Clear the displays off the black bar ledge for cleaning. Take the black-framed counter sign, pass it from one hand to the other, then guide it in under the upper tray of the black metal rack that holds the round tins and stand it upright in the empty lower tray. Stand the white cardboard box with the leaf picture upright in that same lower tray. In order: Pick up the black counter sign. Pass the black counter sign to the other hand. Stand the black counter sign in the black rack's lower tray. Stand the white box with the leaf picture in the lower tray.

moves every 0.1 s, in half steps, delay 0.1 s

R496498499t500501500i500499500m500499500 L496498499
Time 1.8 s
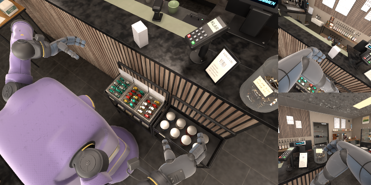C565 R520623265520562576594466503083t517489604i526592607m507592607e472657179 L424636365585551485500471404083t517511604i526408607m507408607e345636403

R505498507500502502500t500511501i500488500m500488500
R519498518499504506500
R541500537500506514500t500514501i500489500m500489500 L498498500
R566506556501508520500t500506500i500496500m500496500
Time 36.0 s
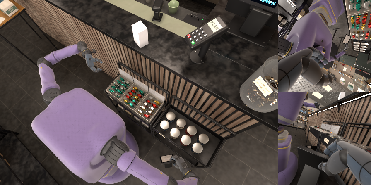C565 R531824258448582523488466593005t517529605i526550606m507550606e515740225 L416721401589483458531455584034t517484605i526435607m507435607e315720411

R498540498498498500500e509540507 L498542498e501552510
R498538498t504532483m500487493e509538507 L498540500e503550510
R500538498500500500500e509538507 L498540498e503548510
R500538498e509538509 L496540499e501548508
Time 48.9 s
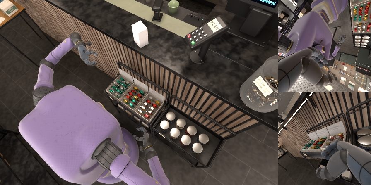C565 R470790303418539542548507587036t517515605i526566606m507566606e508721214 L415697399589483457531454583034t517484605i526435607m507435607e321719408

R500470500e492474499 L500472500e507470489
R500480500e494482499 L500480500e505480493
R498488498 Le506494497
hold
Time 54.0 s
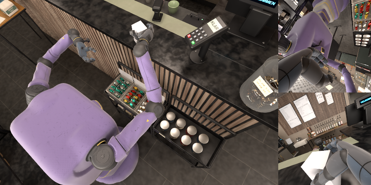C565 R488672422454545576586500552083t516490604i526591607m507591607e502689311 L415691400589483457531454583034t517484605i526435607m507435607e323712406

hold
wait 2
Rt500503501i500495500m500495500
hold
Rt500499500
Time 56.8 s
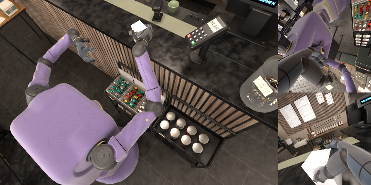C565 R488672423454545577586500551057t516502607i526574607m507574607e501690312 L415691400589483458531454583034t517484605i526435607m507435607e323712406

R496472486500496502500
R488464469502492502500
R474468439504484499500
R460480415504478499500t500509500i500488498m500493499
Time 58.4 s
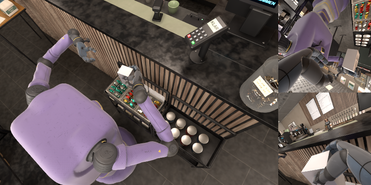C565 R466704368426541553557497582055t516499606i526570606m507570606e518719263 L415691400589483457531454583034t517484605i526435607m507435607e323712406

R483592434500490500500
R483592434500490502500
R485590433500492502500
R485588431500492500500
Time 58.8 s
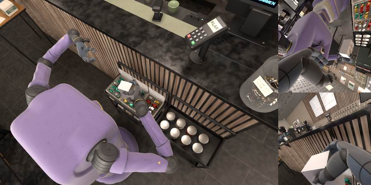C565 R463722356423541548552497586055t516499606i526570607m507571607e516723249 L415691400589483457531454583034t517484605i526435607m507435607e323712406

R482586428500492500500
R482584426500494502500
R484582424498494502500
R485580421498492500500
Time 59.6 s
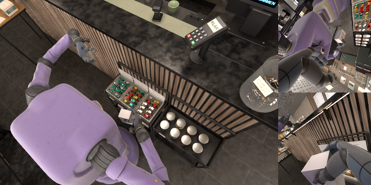C565 R458758324418540541543497590055t516499606i526570607m507571607e508719220 L415691400589483457531454583034t517484605i526435607m507435607e323712406

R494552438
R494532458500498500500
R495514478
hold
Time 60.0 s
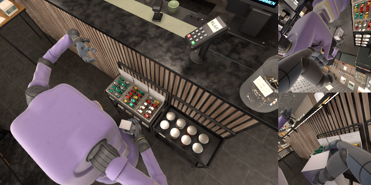C565 R457770311417540538541498591055t516499606i526570607m507570607e507716215 L415691400589483457531454583034t517484605i526435607m507435607e323712406

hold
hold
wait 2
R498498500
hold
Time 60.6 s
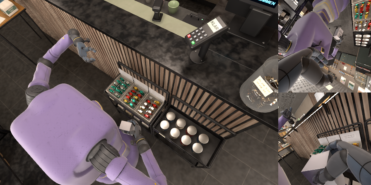C565 R457771311417540538541498591055t516499606i526570607m507570607e507716215 L415691400589483457531454583034t517484605i526435607m507435607e323712406

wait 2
R498498498 L500500498
R498504498e498510500 L500506498e504514501
R498514498e500520500 L500516500e506526501
R498526500e503528504 L500526500498500500500e505536503
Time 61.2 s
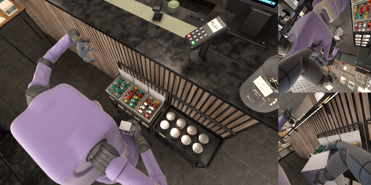C565 R457771311417540538541498591055t516499606i526570607m507571607e507717215 L415692400589483458531454583034t517484605i526435607m507435607e323713406

R500532500e505534505 L500532500e503542506
R500540498e507540505 L500540498e503548506
R498546498e505544507 L498548498e501552506
R498548498e505546507 L498548498e501552506
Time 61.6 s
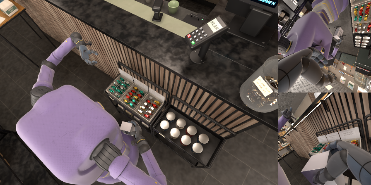C565 R457779311417540538541498591055t516499606i526570607m507570607e507724216 L416700400589483458531455584034t517484605i526435607m507435607e323722407

R498546498e505544505 L498546498e501550508
R500540498e507540505 L500540500e503548508
R498538498498500500500e507538505 L500538500e503546508
R498538498e505540505 L500540498e501546508
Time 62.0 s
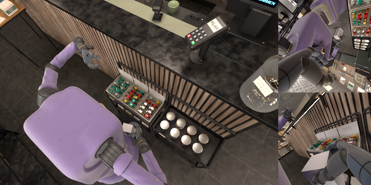C565 R457791311417540538541498591055t516499606i526570607m507570607e508735217 L416711401589483458531455584034t517484605i526435607m507435607e323735408

R498540498e505542505 L498542498e501546508
R500538498e507540507 L498538498e501546508
R500540498e507540507 L500538498e501546508
R500538498e507540507 L500538498500500500500e501544510
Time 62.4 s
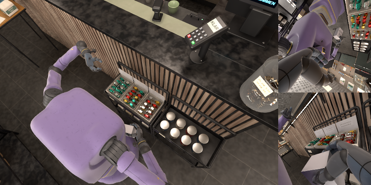C565 R457799311417540538541499591055t516499606i526570607m507570607e509742218 L416720401589483458531455584034t517484605i526435607m507435607e323742410

R498540498e507542507 L500540498e501546510
R498542498e507542509 L498542498e501548508
R498538498e507540507 L498540498500500500500e501546508
R498534498e507538507 L498536498e501544510
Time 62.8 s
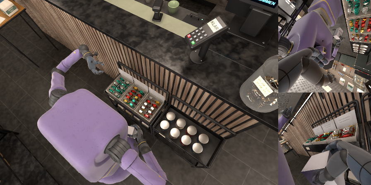C565 R457808311417541538541499591055t516499606i526570607m507571607e510750219 L416729401589483458531455584034t517484605i526435607m507435607e322752411

R500538498e509538509 L500538498e501544510
R500540500e507540509 L500540498e501544510
R498540498e507540509 L498540498e501544508
R498538498e507540509 L498540498e501544508
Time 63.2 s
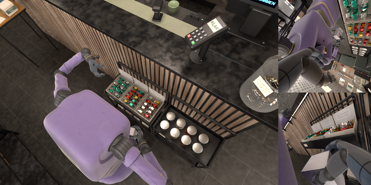C565 R457817311417541538541499591055t516499606i526570607m507571607e512758221 L416738401589483458531455584034t517484605i526435607m507435607e322761413

R498536498e507538509 L497538496e501542510
R498538498e507538509 L497538496e501542510
R498538498e507538509 L498536498e501542510
R500538498e509538509 L498538498e501542510
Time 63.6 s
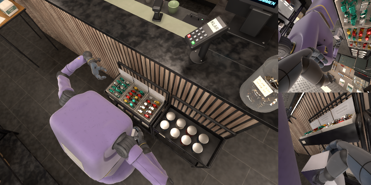C565 R457826311417541538541499591055t516499606i526570607m507571607e513766222 L416747401589483458531455584034t517484605i526435607m507435607e321770415

R500540498e510540511 L497540496e501544510
R500538500e510538511 L497538496e501544510
R498530498e512534511 L497530496502500500500e503540510
R498522498502498500500e512526511 L497522496e503534510
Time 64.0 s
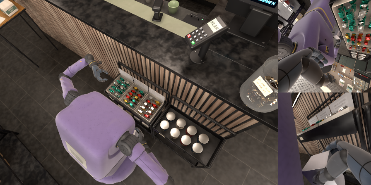C565 R457835311417541538541499591055t516499606i526570607m507571607e515775224 L416756401589483458531456584034t517484605i526435607m507435607e320779416

R498514498e507518507 L497514496e503524508
R500506498e503510504 L495506497e503514504
Re500504502 L495500497
hold
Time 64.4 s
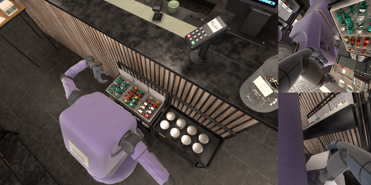C565 R457839311417540537540498592055t516499606i526570607m507571607e517778225 L415759400589483458531455584034t517484605i526435607m507435607e320783418

hold
hold
R513504492502504500500
R528512480502508500500
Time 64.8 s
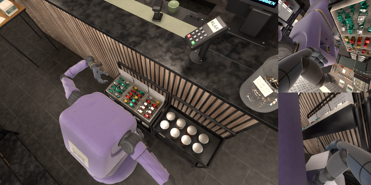C565 R457839311416540537540498592055t516499606i526570607m507571607e517778225 L415759400589483458531455584034t517484605i526435607m507435607e320783418

R550522467502514502500
R567530459502518502500
R578534453502518502500
R582534450502520502500
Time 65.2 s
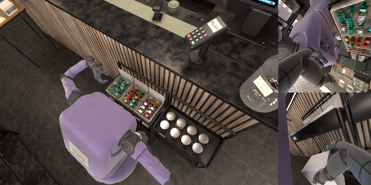C565 R467843305420539546549497587055t516499606i526570607m507571607e519774226 L415759400589483458531455584034t517484605i526435607m507435607e320783418

R584532452504520501500
R585530456504522501500
R588530464504522501500
R589530472502524500500
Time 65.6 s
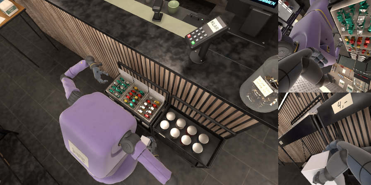C565 R486851296427537558561495579055t516499606i526570607m507571607e520772227 L415759400589483458531455584034t517484605i526435607m507435607e320783418

R591530486504526497500
R591530500504528497500
R589532516504528499500
R585534533506528499500
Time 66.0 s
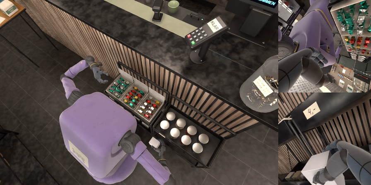C565 R506858293440536571575493566055t516499606i526570607m507570607e517777225 L415759400589483458531455584034t517484605i526435607m507435607e320784418

R579536544506530497500
R572540551504532497500
R564550554502532500500
R558560553500532500500
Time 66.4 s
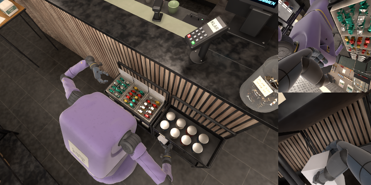C565 R523866302457533584587490548055t516499606i526570607m507570607e511791226 L415759400589483458531455584034t517484605i526435607m507435607e320784418

R545570548498532502500
R534576542497530505500
R522576531495526505500
R515570522494522503500
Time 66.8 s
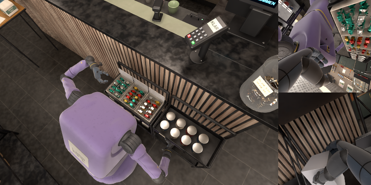C565 R534881313476532592596492528055t516499606i526570607m507570607e502809235 L415759400589483458531455584034t517484605i526435607m507435607e320783418

R508550511
R503528504498506500500
R500510500
hold
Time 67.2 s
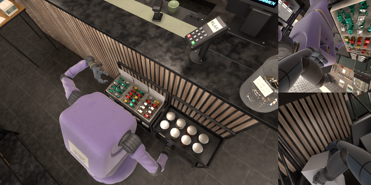C565 R537893316485534593598494518055t516499606i526570607m507570607e498819244 L415759400589483458531455584034t517484605i526435607m507435607e320783418

R500498498
hold
hold
hold
R498500500
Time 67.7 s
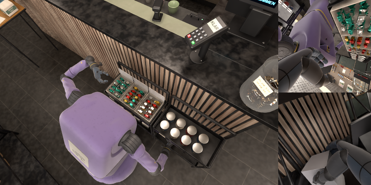C565 R537894316486535593598494517055t516499606i526570607m507570607e497819244 L415759400589483458531455584034t517484605i526435607m507435607e320783417

R498506500
R500508500
R500508498
R498496498
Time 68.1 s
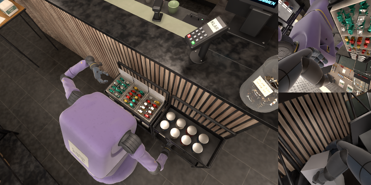C565 R537895316486534593598494517055t518499606i526570607m507570607e497820246 L415759400589483458531455584034t517484605i526435607m507435607e320783418

hold
R500496500
hold
hold
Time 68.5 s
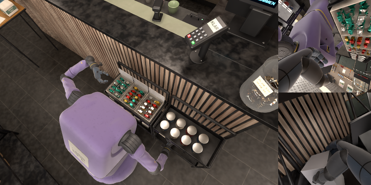C565 R537895316486535593598494517055t517499606i526570607m507570607e497820245 L415759400589483458531455584034t517484605i526435607m507435607e320784418

hold
Rt500509501i500494499m500498500
R500498498t500503500i500498500m500499500
Rt500499500i500501500m500501500
Rt500497500i500503500m500503500
Rt500496500i500505500m500505500
Rt500492498i500520499m500519499
Rt500492498i500517500m500517500
Rt500495498
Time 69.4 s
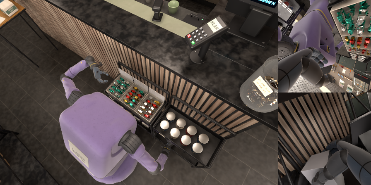C565 R537895316486535593598494517070t517493605i526579607m507579607e497820245 L415759400589483458531455584034t517484605i526435607m507435607e320784418

Rt500498500i500503500m500503500
Rt500502501
R500496498
R502494488
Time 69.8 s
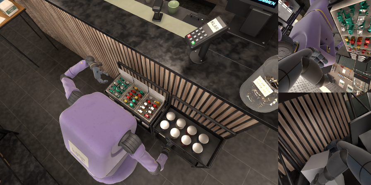C565 R537895316486535593598494517083t517489604i526590607m507590607e497820245 L415759400589483458531455584034t517484605i526435607m507435607e320784418

R504492473
R506486453500500502500
R501478435
R485464421502500500500
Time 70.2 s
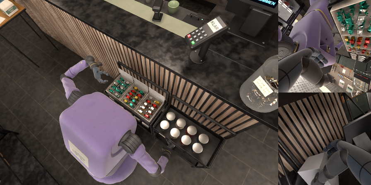C565 R538893309486535593598495517083t517490605i526590607m507590607e498818242 L415759400589483458531455584034t517484605i526435607m507435607e320784418

R462454414504500497500
R436442418506498499500
R421430426508496499500
R414424435508496499500
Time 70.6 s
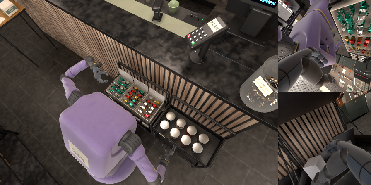C565 R528883292485532593598494518083t517490605i526590607m507590607e496807228 L415759400589483458531455584034t517484605i526435607m507435607e320784418

R418424445508496499500
R434438461
R456458476504498499500
R478478489
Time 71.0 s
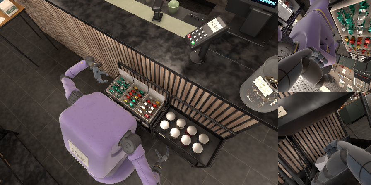C565 R513869281483529594598493519083t517490605i526590607m507590607e494792216 L415759400589483458531455584034t517484605i526435607m507435607e320784418

hold
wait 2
R498498498
hold
hold
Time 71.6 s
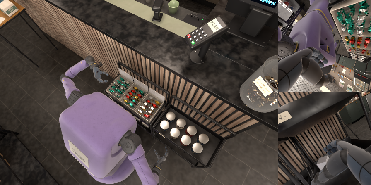C565 R512867280483528594598493520083t517490605i526590607m507590607e494790215 L415759400589483458531455584034t517484605i526435607m507435607e320784418

hold
hold
hold
hold
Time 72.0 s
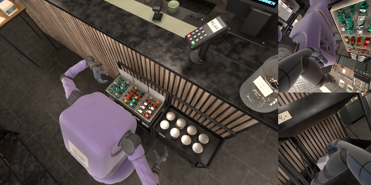C565 R512867280483528594598493520083t517490605i526590607m507590607e494790215 L415759400589483458531455584034t517484605i526435607m507435607e320784418

hold
hold
hold
hold
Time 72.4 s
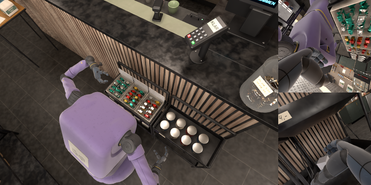C565 R512867280483528594598493520083t517490605i526590607m507590607e494790215 L415759400589483458531455584034t517484605i526435607m507435607e320784418

done
